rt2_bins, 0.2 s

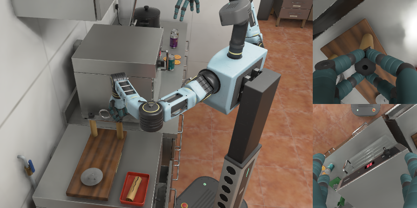R 349 -13 594, 0 0 -100, 0 100 0, 112, tips 19 -66 131, 19 66 131, -19 66 131, -19 -66 131. L 395 425 182, 6 4 -100, -100 -3 -6, 1, tips 19 9 129, 19 -8 131, -19 -7 129, -19 8 130. Base. Camera -480 1130 1178, 51 -58 -64, -74 -67 1

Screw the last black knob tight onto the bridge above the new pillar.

0 128 128 128 128 128 128 0 128 128 128 128 128 128 128 128 128 128 128 128 128 128 134 127 129 139 216 127 134 130 128 118 130 128 120 130 128 137 131 128 128 128
